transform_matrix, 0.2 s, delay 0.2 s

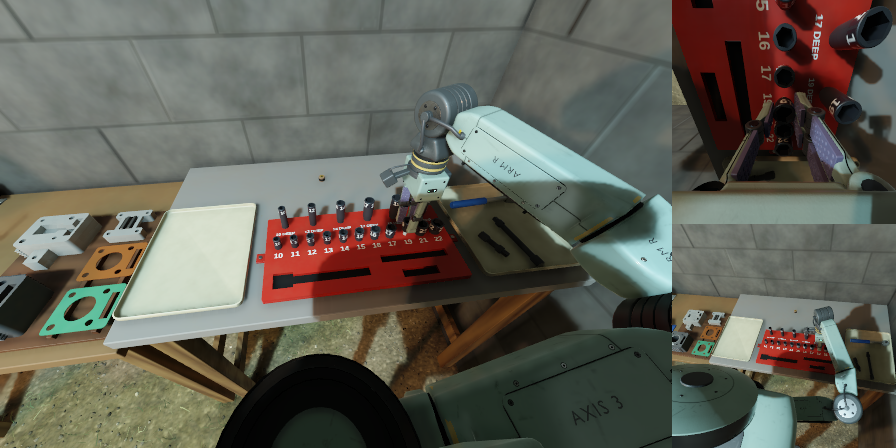R 589 -240 63, 0 0 -100, 100 -2 0, 25. Base. Camera 235 -13 460, 68 -11 -73, -16 -99 0
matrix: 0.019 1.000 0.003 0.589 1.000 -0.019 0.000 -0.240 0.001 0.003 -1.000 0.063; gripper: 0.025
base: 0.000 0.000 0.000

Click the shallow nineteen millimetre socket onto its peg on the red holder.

matrix: 0.020 1.000 0.003 0.590 1.000 -0.020 0.001 -0.239 0.001 0.003 -1.000 0.051; gripper: 0.001
